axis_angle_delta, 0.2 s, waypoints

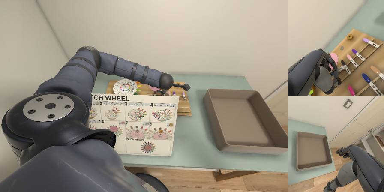R 475 -183 417, 0 0 -100, 100 0 0, 96, tips 15 -12 123, 21 106 124, 4 106 125, -13 107 122, -28 104 102. L 542 300 68, -2 7 -100, -86 -51 -2, 0, tips 17 -35 107, 19 -55 108, 6 -44 70, -10 -41 63, -21 -39 56. Base. Head 43 51. Camera 106 51 645, 46 42 -78, 68 -74 0

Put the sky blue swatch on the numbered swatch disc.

right position: 0.0 0.0 0.0
left position: -2.8 4.9 0.8; rotation: 0.00 0.03 1.00 24.0; thumb: 0.0 -0.2 -0.1; index: 0.0 0.1 -0.1; middle: 0.0 0.1 0.0; ring: 0.0 0.0 0.0; little: -0.1 0.0 0.1
base: 0.0 0.0 0.0
head: -0.1 0.0
